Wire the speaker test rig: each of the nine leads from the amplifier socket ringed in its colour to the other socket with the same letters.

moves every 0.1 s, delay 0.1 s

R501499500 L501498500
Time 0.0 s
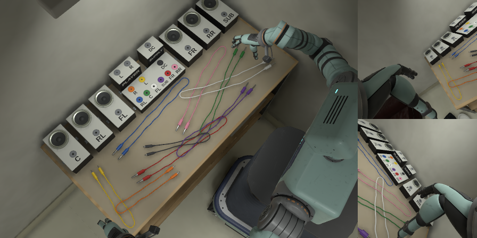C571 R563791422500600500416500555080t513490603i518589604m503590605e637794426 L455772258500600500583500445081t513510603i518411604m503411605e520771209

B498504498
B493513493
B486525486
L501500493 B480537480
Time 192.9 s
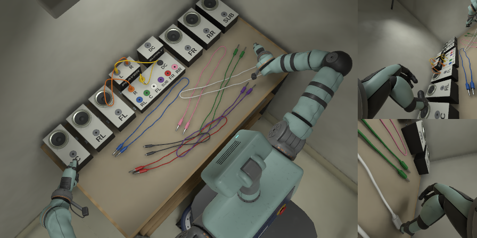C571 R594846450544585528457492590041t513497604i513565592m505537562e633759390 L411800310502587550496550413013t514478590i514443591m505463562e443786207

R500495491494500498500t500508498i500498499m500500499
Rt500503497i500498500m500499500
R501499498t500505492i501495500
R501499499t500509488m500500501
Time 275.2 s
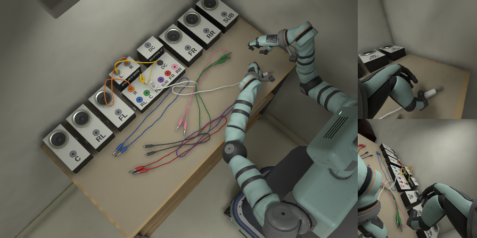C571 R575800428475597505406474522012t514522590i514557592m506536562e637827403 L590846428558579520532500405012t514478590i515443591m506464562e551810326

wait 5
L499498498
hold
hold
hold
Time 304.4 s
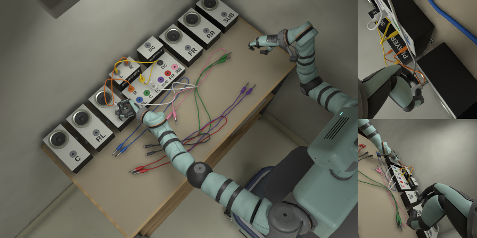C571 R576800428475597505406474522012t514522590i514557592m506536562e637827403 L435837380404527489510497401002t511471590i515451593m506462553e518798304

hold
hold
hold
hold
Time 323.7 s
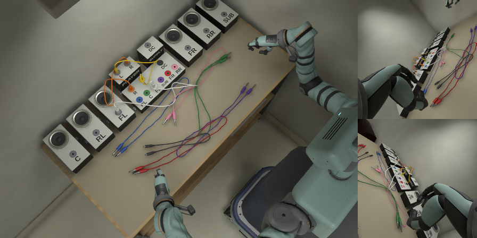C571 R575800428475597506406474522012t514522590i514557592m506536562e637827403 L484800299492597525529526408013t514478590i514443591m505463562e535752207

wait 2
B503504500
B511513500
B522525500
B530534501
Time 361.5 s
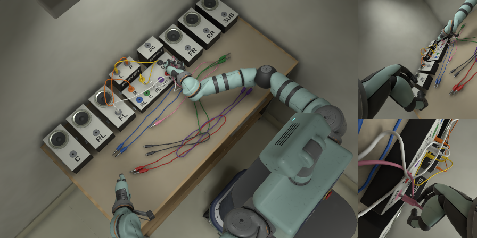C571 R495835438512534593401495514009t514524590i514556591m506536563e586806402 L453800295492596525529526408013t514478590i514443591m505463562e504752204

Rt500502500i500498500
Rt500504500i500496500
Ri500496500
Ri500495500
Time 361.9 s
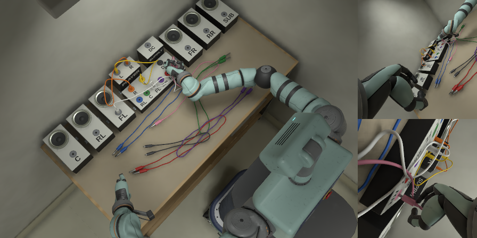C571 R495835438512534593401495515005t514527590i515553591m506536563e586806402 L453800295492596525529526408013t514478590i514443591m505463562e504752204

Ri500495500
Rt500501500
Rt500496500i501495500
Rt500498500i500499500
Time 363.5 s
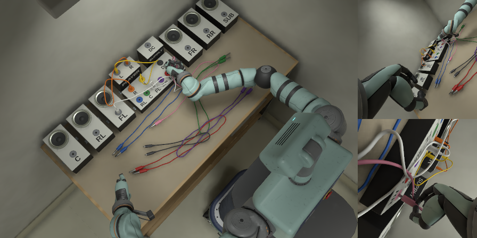C571 R495835438512534593401495515000t515532589i516545591m506537555e586806402 L453800295492596525529526408013t514478590i514443591m505463562e504752204

R502506501t504520486m500501499
R502509501t504521486
R501512502m500500499
R501514502i505480484
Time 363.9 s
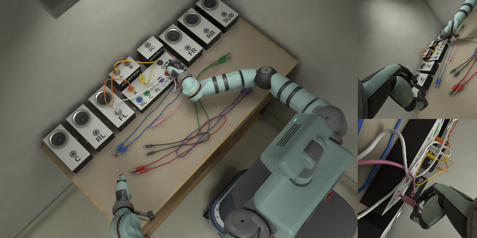C571 R495835438512534593401494515000t514533589i516545591m506538553e585806402 L454800295492596525529526408013t514478590i514443591m505463562e504752204

R502513502
R503509501
R503509501
hold
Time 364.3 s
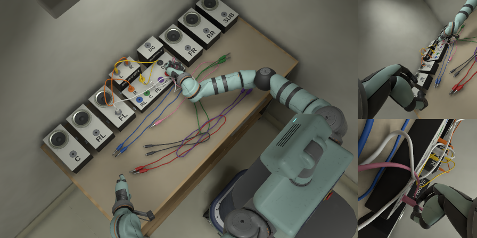C571 R495838438512534593401494514000t514533589i516545591m506537553e585807401 L453800295492596525529526408013t514478590i514443591m505463562e503752204

hold
hold
R502506501t504518487i504481486m500500501
R502504501t503508495i502492494m500499504
R502501500500500500500t501495500i499506499m500500505
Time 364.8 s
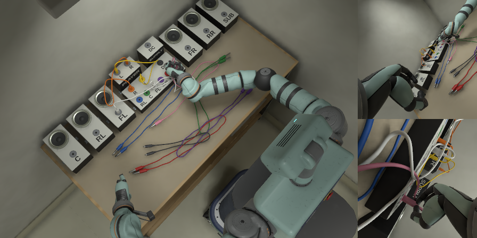C571 R495838438512534593401494514000t514533589i516545591m506537553e585807401 L453800295492596525529526408013t514478590i514443591m505463562e503752204

R502499500t501489502i499511500m500498505
Rt500487503i498512501m500498504
Rt501488503m499500505
Rt500496500i499506501
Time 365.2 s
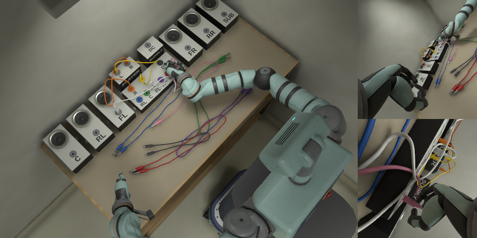C571 R495838438512534593401494514010t514523591i515556591m506535559e585808402 L453800296492597525529526408013t514478590i514443591m505463562e504752204

R502497499t500500499
Rt500502499
hold
Ri500500501
R501497500i500499501
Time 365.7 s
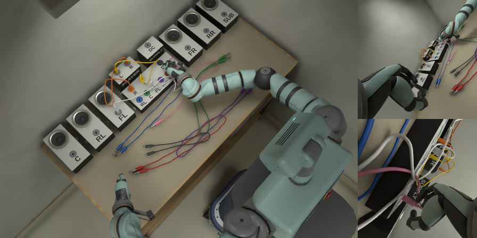C571 R495838438512534593401494514014t514521591i514559591m505537562e585808402 L453800295492596525529526408013t514478590i514443591m505463562e504752204

R501495499500500501500
R501492496i500499500
R501490492i500499500
R500489486
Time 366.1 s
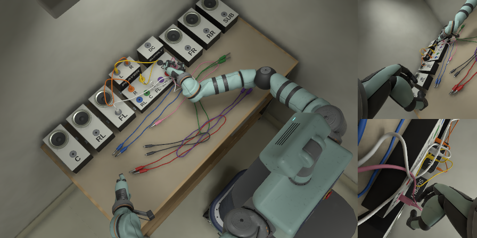C571 R495836437511534593401494514013t514522591i514558592m505537562e586807402 L453800295492596525529526408013t514478590i514443591m505463562e504752204

R499488481499501500500
R498488479495502500500e492497495
R499488481491504501500
R499489482488505502500
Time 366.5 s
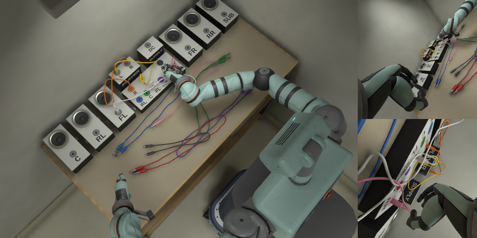C571 R494831429513539591402494517013t514522591i514558592m505537562e584807401 L453800295492596525529526408013t514478590i514443591m505463562e504752204

R499491483485506503500
R500490484484507504500
R500490484484507504500
R500491484484507504500
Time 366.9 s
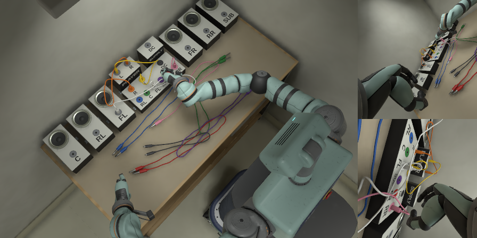C571 R493828421519559578404495527013t514522591i514558592m505537562e580807397 L453800295492596525529526408013t514478590i514443591m505463562e504752204

R500491484485507505500
R500490484485507506500
R500491484485507506500
R499495485485507506500
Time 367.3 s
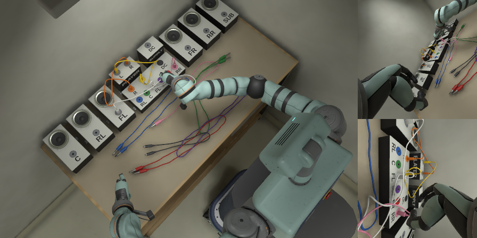C571 R493825413521578560408495539013t514522591i514558592m505537562e576808393 L453800295492596525529526408013t514478590i514443591m505463562e504752204

R499498486485507506500e494500493
R499502487485507507500e496501494
R498506488485507508500
R498508487486507508500
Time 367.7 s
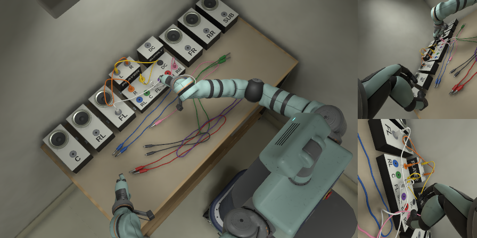C571 R491826406518591538413497549013t514522591i514558592m505537562e574809390 L453800295492596525529526408013t514478590i514443591m505463562e504752204

R498508487486507508500
R498508487486507509500e502504500
R498507488486507510500e504503504
R498508488487507510500e505507501
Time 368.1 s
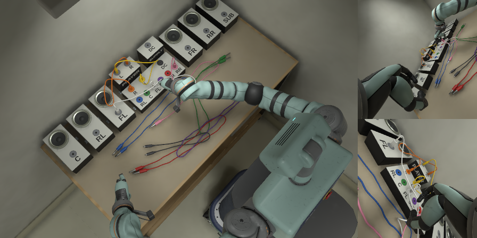C571 R490830400508598516419497559013t514522591i514558592m505537562e574812388 L453800295492596525529526408013t514478590i514443591m505463562e504752204

R498509487487507510500
R498508487487507511500
R499508487487508511500
R499509487488508511500e509511501
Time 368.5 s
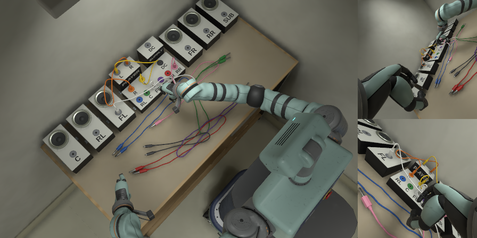C571 R487835393493600495427498568013t514522591i514558592m505537562e577817387 L453800295492596525529526408013t514478590i514443591m505463562e504752204

R499509486488507512500e512509504
R500510486488507512500e512513499
R501510486489507512500e512517494
R500511485489507513500e512520492
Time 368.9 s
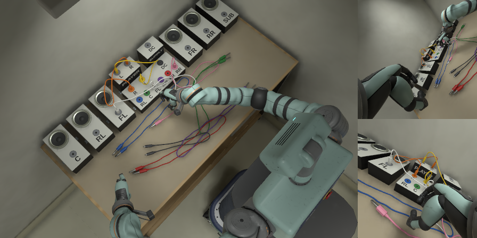C571 R486839387474594479436499577013t514522591i514558592m505537562e582823387 L453800295492596525529526408013t514478590i514443591m505463562e504752204

R500510485489507513500
R500509485490507512500
R500508487492506511500e511512496
R501506491495505509500e509505502
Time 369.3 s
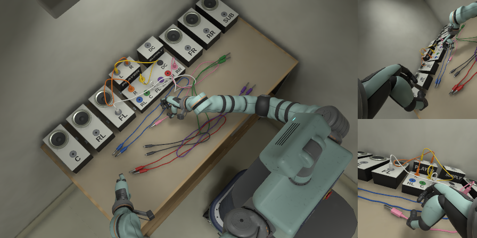C571 R485844380455584469444500583013t514522591i514558592m505537562e588832383 L453800295492597525529526408013t514478590i514443591m505463562e504752204

R501504495497503506500e506502502
R501501497498501502500e502500501
hold
hold
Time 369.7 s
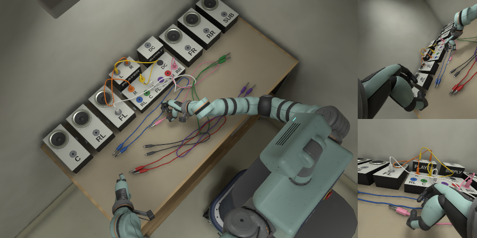C571 R485846378448579468448500585013t514522591i514558592m505537562e591834383 L453800295492596525529526408013t514478590i514443591m505463562e504752204

hold
hold
R498502498
R493506495500499501500
R488511492e491492502
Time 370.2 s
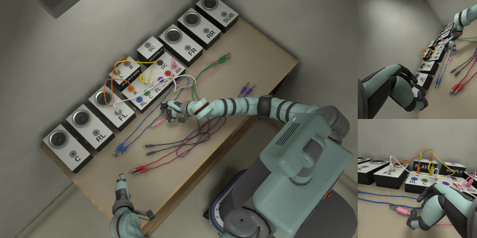C571 R483847377448579467447501585013t514522591i514558592m505537562e590834383 L453800295492596525529526408013t514478590i514443591m505463562e504752204

R486515491500499500500e488489502
R489516493500499500500e491494497
R494514495e495499495
R498510498
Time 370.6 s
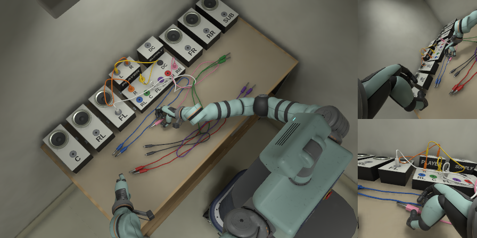C571 R478854373448579467446500584013t514522591i514558592m505537562e586831382 L453800295492597525529526408013t514478590i514443591m505463562e504752204

R501505500
R501501500
hold
hold
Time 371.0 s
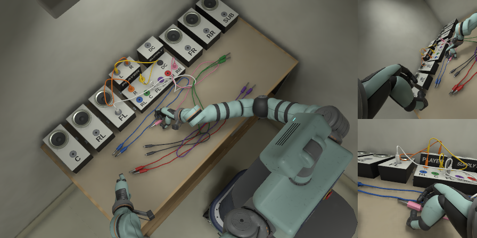C571 R477857373448579467446500584013t514522591i514558592m505537562e586831381 L453800295492596525529526408013t514478590i514443591m505463562e504752204

hold
Rt500504500i501494500
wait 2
Rt500503499i500494499
Rt500502500i500494500
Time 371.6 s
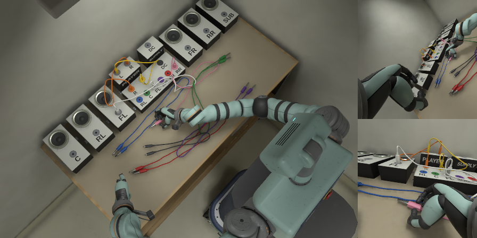C571 R477857373448579467446500584007t514525591i515553592m505537562e586831381 L453800295492596525529526408013t514478590i514443591m505463562e504752204

hold
Rt500502500
Rt501502498i501496497
Rt502511493i503488491m500500498
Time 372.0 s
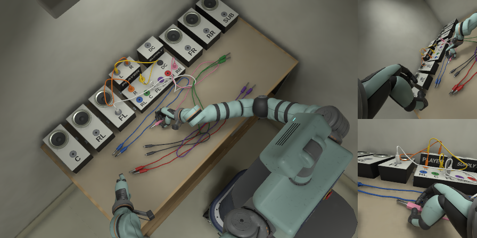C571 R477857373448579467446500584003t514526591i515549593m505537562e586831381 L453800295492596525529526408013t514478590i514443591m505463562e504752204

Rt503519488i505482485m500500497
hold
Rt501517491i503484490m500500497
Rt501513494i503488494
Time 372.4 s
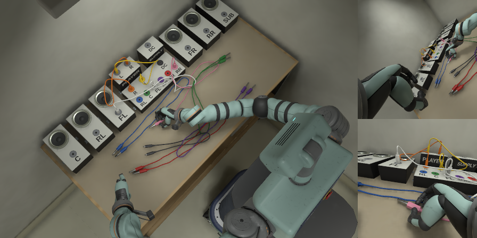C571 R477857373448579467446500584003t515526591i515548591m505537560e586831381 L453800295492597525529526408013t514478590i514443591m505463562e504752204

Rt501512494i502490495m500500497
hold
Rt500506497i501495497m500500499
Rt500500501i499500500m500500501
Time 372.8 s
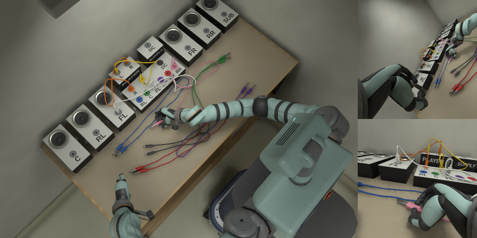C571 R477857373448579467446500584003t515526591i516547592m505537557e586831381 L453800295492596525529526408013t514478590i514443591m505463562e504752204

Rt500499500i499501499
Rt500498500i500502499
Rt500497500i500502500m500500501
Rt500496500i500503500
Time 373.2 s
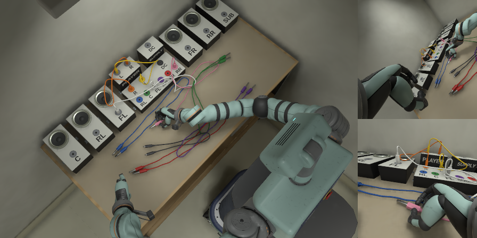C571 R477857373448579467446500584005t515525591i515548592m505537557e586831381 L453800295492596525529526408013t514478590i514443591m505463562e504752204

Ri499506500m500500502
Rt500499500
Rt500501499i499504500m500500502
Rm500500502
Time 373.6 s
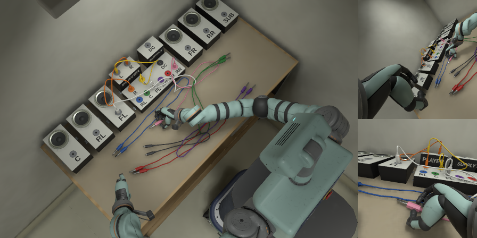C571 R477857373448579467446500584011t515522591i515554591m505536559e586831381 L453800295492597525529526408013t514478590i514443591m505463562e504752204

hold
Rm500500502
R502499500m500500502
R502500500
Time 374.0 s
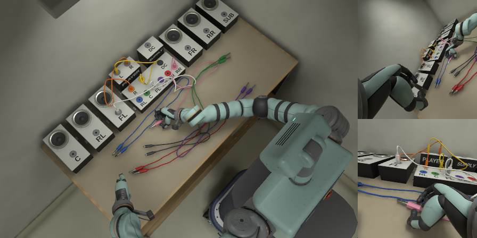C571 R477857373448579467446500584010t515523590i514555592m505536561e586831381 L453800295492596525529526408013t514478590i514443591m505463562e504752204

R501500500
hold
hold
Rt500502500i500497500
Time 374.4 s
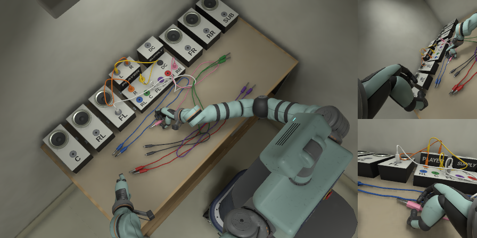C571 R477857373448579467446500584010t515523590i514555592m505536562e586831381 L453800295492596525529526408013t514478590i514443591m505463562e504752204

Rt500505500i501495500
hold
Ri501495500
Ri500495500
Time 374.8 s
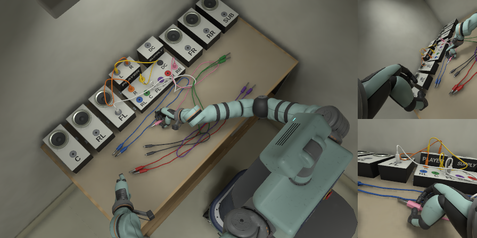C571 R477857373448579467446500584004t515527590i515551592m505536562e586831381 L453800295492596525529526408013t514478590i514443591m505463562e504752204

Rt500497500i500499500
Rt500506496i501493495m500500499
Rt502515492i503486490m500500497
Rt502518490i503484489
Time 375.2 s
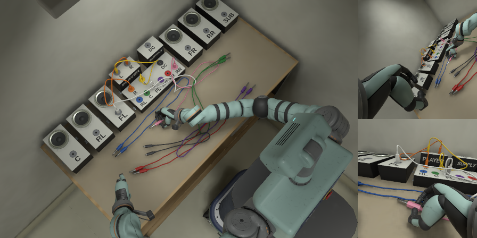C571 R477857373448579467446500584003t514527590i515549591m505536562e586831381 L453800295492597525529526408013t514478590i514443591m505463562e504752204

Rt502515492i503486491m500500497
Rt502512494i502488494m500500497
Rt501510495i501490495
Rm500500497
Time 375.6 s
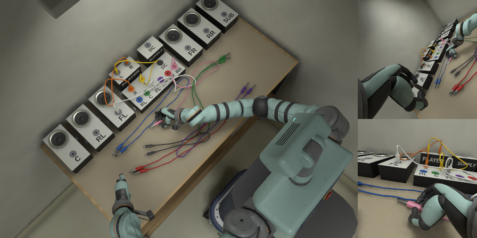C571 R477857373448579467446500584002t515528590i515549592m505536558e586831381 L453800295492596525529526408013t514478590i514443591m505463562e504752204

hold
R501497500
R501495499m500500498
R499492496
R496490492
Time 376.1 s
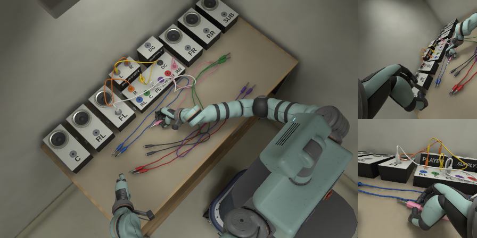C571 R477857373448579467446500584002t515528590i515549592m505536555e586831381 L453800295492597525529526408013t514478590i514443591m505463562e504752204

R492488488m500501498
R490487485
R489486481
R488485479501499500500
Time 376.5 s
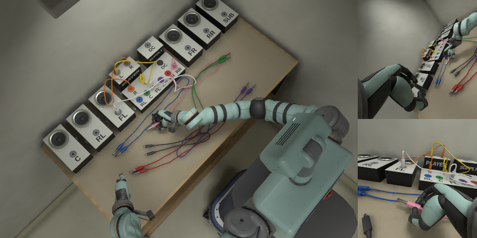C571 R473852368448579466446500584003t515528590i515549592m505537553e582830378 L453800295492597525529526408013t514478590i514443591m505463562e504752204

R487485475501499499500
R487485471501499498500e479487484
R487485467502499498500e477483484
R487485466502499498500e476476486
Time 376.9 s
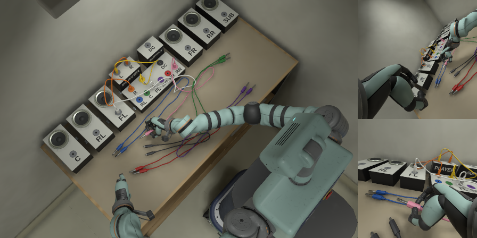C571 R467847357450580467445500583003t515528590i515549592m505537553e574826371 L453800295492597525529526408013t514478590i514443591m505463562e504752204

R489484469502499497500e477471490
R494483475503498495500t501512494i502488492e479470494
R504480488505496493500t502514493i503486491e486474503
R514477502507495491500t502516491i503484489e493477514
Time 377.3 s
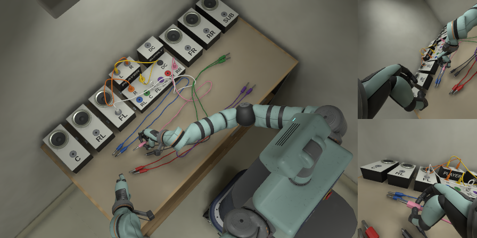C571 R462841344455584469443500582003t515528590i516549592m505537553e564814367 L453800295492597525529526408013t514478590i514443591m505463562e504752204

R524475515509495488500t503518489i501483487e499479522
R531474523510494486500t503520488i503481486e503484524
R534473526510494486500t503521487i505480485e506488523
R534473527511494486500
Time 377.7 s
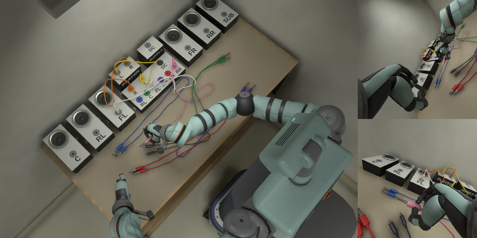C571 R472831349472594478437499578003t515528590i515549592m505537553e564806376 L453800295492596525529526408013t514478590i514443591m505463562e504752204

R533474527512494486500
R533476528512494487500e507482522
R531481533511494488500e511482525
R529487538510495488500
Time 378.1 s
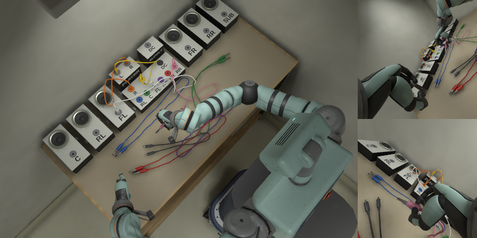C571 R486821361492599494430499571003t515528591i515549592m505537553e567800386 L453800295492596525529526408013t514478590i514443591m505463562e504752204

R528494543510495489500
R526499546509495491500
R524500548509496492500
R524500548510496492500
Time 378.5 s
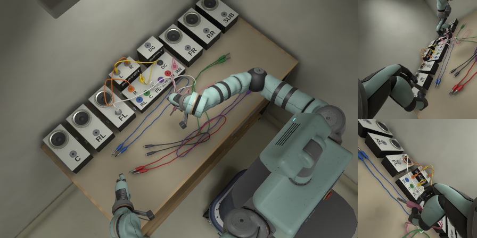C571 R498818380507599509424500565003t515528591i515549592m505537553e575797397 L453800295492596525529526408013t514478590i514443591m505463562e504752204

R524501548510496492500
R524501548509496492500
R524501548509496492500
R524500547510496493500
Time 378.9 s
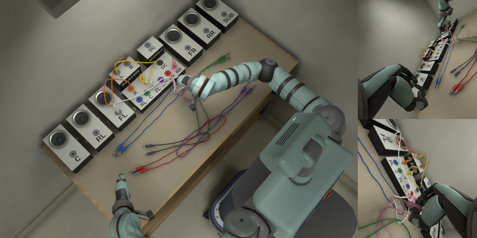C571 R509819402518596523420500560003t515528591i515549592m505537553e586797406 L453800295492596525529526408013t514478590i514443591m505463562e504752204

R524501547510496493500
R524501547510496493500
R524501547510496493500
R524501547511496494500
